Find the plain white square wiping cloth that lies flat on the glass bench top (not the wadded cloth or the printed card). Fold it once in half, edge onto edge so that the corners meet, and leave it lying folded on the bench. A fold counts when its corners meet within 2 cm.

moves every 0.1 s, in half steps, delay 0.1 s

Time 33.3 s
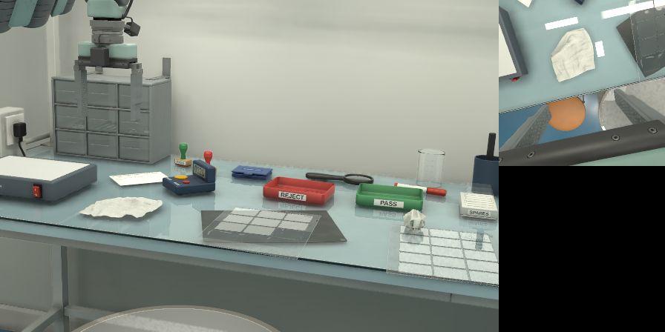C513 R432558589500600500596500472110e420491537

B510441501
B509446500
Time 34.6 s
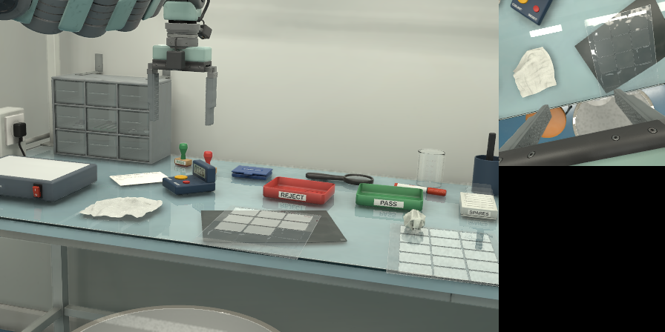C513 R467558586500600500596500472110e458491533

R485496520500516500460
R476494526500524500500
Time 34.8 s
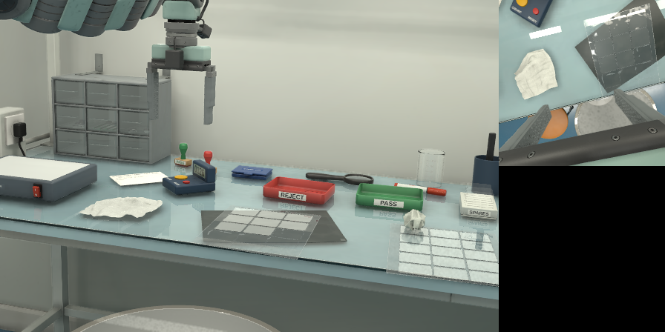C513 R466557587500600500595500469110e457490534

R470492532500532500500
R466492537500536500460
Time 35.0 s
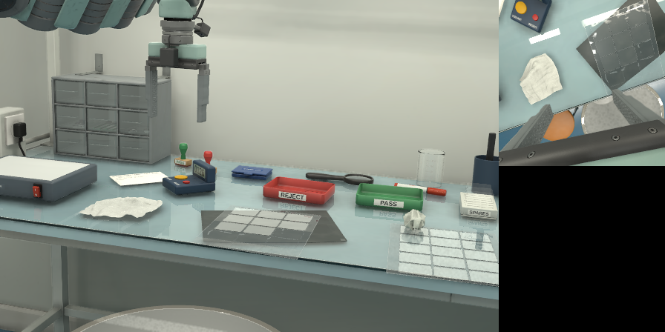C513 R463556590500600500591500459100e455490537

R461488541500536500460
R461488541500536500461
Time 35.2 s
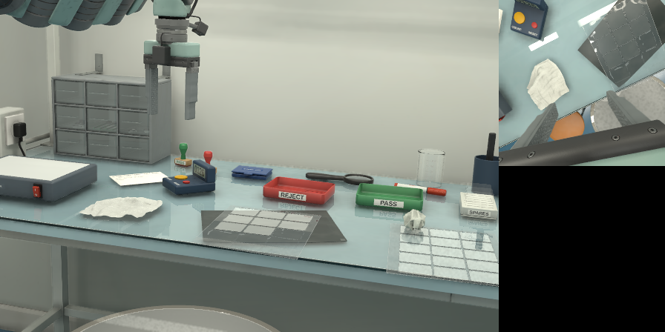C513 R461556593500600500587500450086e451489541

R462490538500538500500
R459490537499538498500
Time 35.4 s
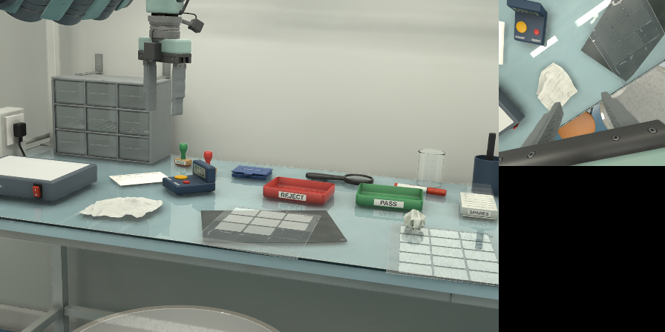C513 R456555599499600500577500436064e446487545

R458488538501538497500
R454490535500536500500
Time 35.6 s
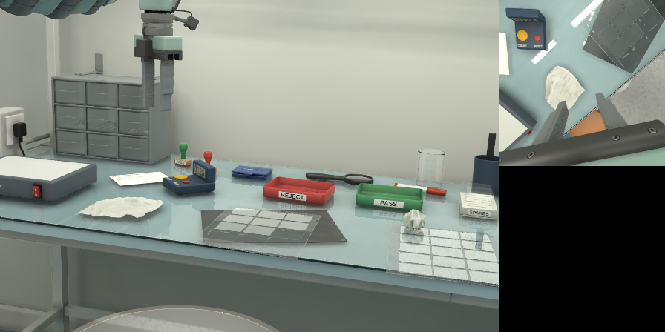C513 R451553603500600500567500426047e440486550

R455490532500536500500
R452486536502538499500
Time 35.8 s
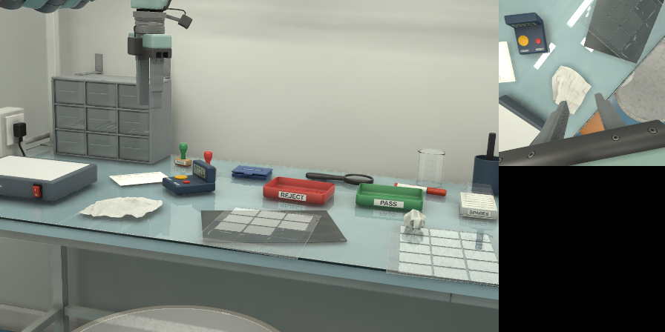C513 R446552606499600500556500417047e435484553

R455490532500538500500
R455490532500538500500
